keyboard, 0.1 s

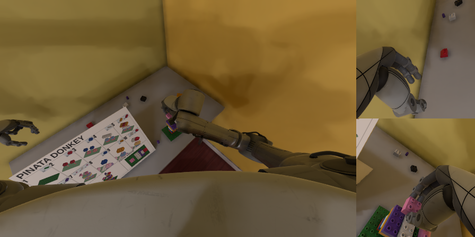R -37 549 336, -1 100 1, -64 -1 77, 25, tips 15 31 134, 26 73 135, 6 73 135, -11 47 60. L -683 553 217, 0 100 0, -20 0 -98, 42, tips 14 -21 134, 26 -79 135, 7 -80 135, -11 -44 71. Base. Camera 713, 0 87 50, 100 0 0

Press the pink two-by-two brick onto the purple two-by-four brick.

R> d1 f7 s4 x15
